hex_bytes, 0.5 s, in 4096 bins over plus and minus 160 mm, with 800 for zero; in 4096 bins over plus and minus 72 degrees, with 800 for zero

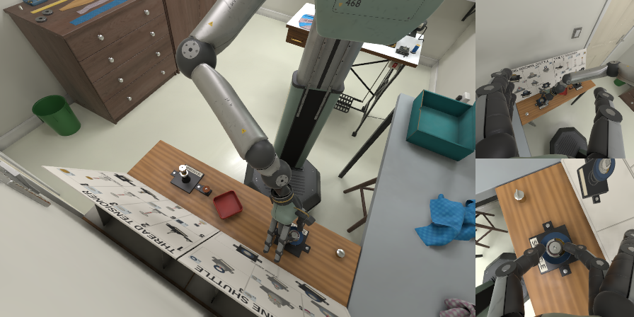R 201 687 192, 36 84 -40, -74 0 -68, 29, tips 0 -24 145, 23 102 129, 0 22 146, -23 101 131. L 337 119 325, -77 50 -40, -48 -5 88, 126, tips 0 76 145, 23 -74 147, 0 -74 147, -23 -74 147. Base. Camera 756, 3 83 56, 100 -4 0

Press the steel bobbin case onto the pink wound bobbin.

AED55191582B82180BEA980085780080080080080076D7FD8008008007FF7FC7FF800800800000800800800800800800800800800800800800800800800
